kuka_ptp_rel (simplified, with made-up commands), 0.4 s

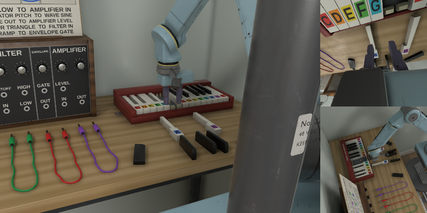R joints 19 39 21 104 -37 47 5, 567 -47 82, 0 -4 -100, -1 -100 4, 31. Torso joints 494. Camera -220 361 415, 84 -41 -37, -42 -91 4

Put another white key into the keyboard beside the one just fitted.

PTP_REL {A1 0.67, A2 -3.06, A3 0.75, A4 13.96, A5 1.30, A6 -12.43, A7 9.00}
